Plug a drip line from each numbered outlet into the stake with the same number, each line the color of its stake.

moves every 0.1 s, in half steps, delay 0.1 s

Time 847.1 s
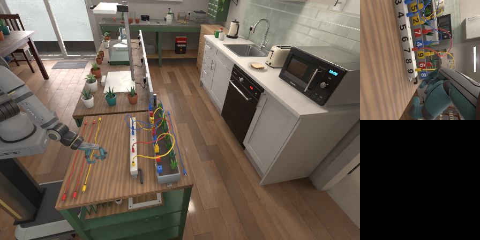C539 R412677377527584454592492538012t514522591i514557591m505536562e333574400

R439552421516528516500
R457550444511520512500
R477538470
R491522487
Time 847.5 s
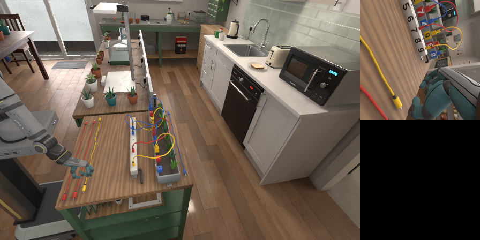C539 R400687363510591459598499520012t514522591i514557591m505536562e333577392

hold
hold
hold
R501508497
R502518496
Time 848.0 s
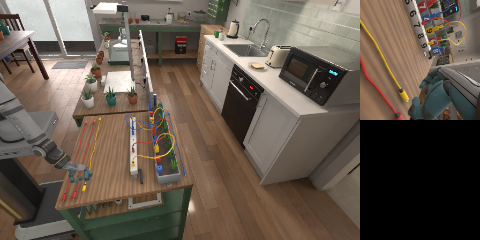C539 R398689361508591460598500519012t514522591i514557591m505536562e334578391

R501528494
R501536494e519524482
R502540496e521526481
R502540496
